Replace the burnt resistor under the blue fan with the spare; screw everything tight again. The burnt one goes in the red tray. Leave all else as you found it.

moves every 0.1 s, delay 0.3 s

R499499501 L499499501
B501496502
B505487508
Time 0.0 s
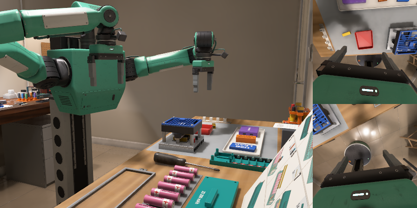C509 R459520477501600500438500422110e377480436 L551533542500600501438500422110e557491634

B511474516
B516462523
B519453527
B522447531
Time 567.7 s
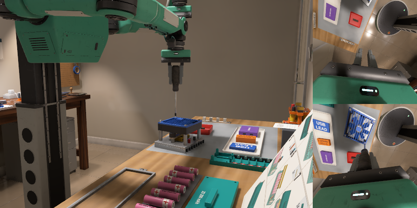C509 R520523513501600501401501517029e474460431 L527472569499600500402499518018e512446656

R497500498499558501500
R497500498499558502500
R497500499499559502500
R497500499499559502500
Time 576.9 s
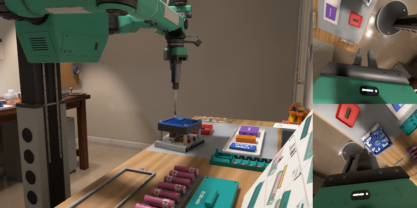C509 R520521512500600500538500408029e475456431 L527472569499600500402499518018e512446656

R499503500500546500500
R498501500499556500500
R499500499499557500500
R499501499499557500500
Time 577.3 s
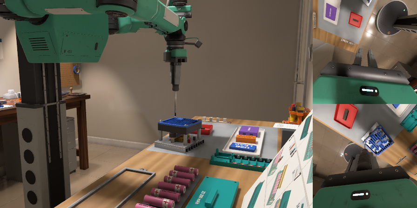C509 R520523512500600500514500401029e475458431 L527472569499600500402499518018e512446656

R499501498499559500500
R499501498499559500500
R499501498499558501500
R499501498499558501500
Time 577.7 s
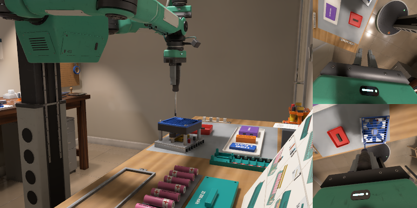C509 R520523513500600500433501425029e474460431 L527472570499600500402499518018e512446656

R498501498498558501500
R498501498498558501500
R498501498498558501500
R498501497499558501500
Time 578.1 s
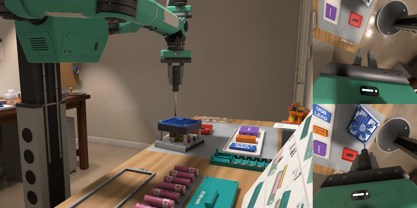C509 R520523513500600501400500493029e474462431 L527472569499600500402499518018e512446656

R498501497499558501500
R497501498498558502500
R497502498498558502500
R497502498499558502500
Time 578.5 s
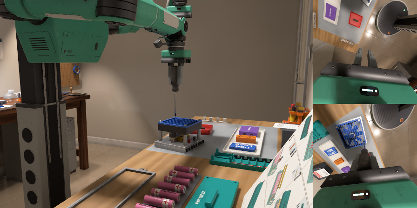C509 R520523512501600501439500579029e474464431 L527472569499600500402499518018e512446656

R497502498499558502500e500513505
R497502499499556502500
R497502499499554502500
R497502499500553502500
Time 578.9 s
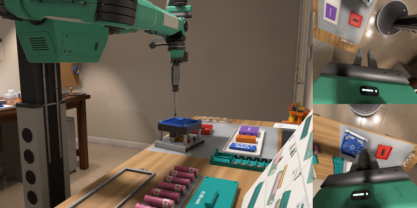C509 R520523512501600501511499599029e473466431 L527472569499600500402499518018e512446656

R497501499500552502500
R497501499500547502500
R497501500500539502500
R497501500500524501500
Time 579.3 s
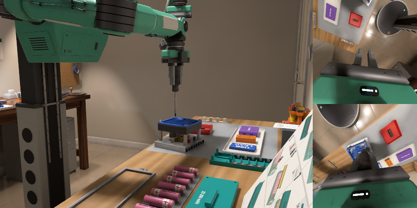C509 R520523512501600500586499551029e473472432 L527472569499600500402499518018e512446656

hold
hold
hold
R498496500
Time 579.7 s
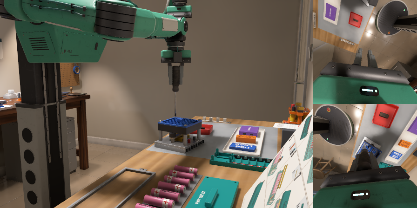C509 R520523512501600500600499507029e472473432 L527472569499600500402499518018e512446656

R498491500500496501500
R498491500500477501500
R498495500500456500500
R499499499501447499500
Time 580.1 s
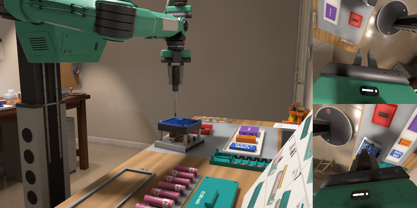C509 R520522512500600500600500508029e473473432 L527472569499600500402499518018e512446656

R499499499501446499500
R499499499500446500500
R499499500500446500500
R499499500501446499500
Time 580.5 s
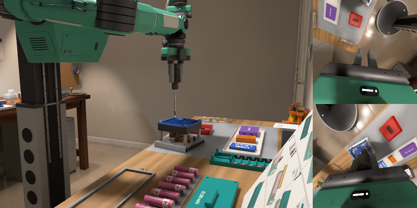C509 R520521512500600500569500572029e473469432 L527472569499600500402499518018e512446656

R498498500501445499500
R498498499501445499500
R498499500501445500500
R498499499500446500500
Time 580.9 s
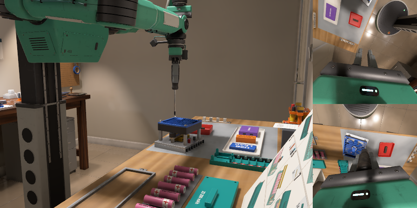C509 R520521512500600500495500600029e474465432 L527472569499600500402499518018e512446656

R499499500500446499500
R499499500501445499500
R498499500501445500500
R498499499500445500500
